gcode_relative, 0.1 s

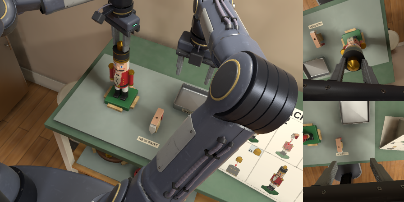R 463 -264 316, 0 0 -100, -18 -98 0, 72. L 559 -27 286, 0 0 -100, 53 85 0, 34. Base. Camera -113 -226 898, 61 7 -79, 21 -97 8

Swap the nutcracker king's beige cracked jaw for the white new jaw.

T2 G91 G1 X0.3 Y0.2 Z-0.7 A-0.2 B-0.3 C-0.3 S0.3
